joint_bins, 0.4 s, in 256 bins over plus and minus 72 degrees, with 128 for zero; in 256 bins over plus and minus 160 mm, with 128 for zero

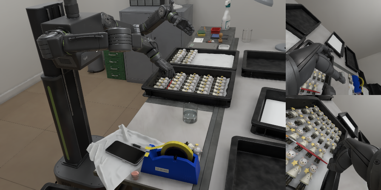R joints 97 -6 -112 91 59 -77 107, 481 125 83, 0 -3 -100, 100 -2 0, 8, tips 15 25 90, 15 54 92, 5 37 62, -8 34 56, -18 33 50. L joints 28 60 -3 114 85 -56 89, 538 253 327, 26 -95 -19, -89 -31 33, 81, tips 13 10 103, 18 -89 104, 3 -89 105, -11 -90 102, -24 -88 86. Torso joints 637. Camera 835 -1004 647, -35 80 -48, 93 37 -6

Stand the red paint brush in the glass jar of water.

110 133 133 126 110 123 124 27 128 128 128 128 128 128 128 128 128 128 128 128 128 128 128 128 128 128 128 128 128 128 255 128 128 128 128 128 128 128 128 128 128 128 128 128 128 128 128
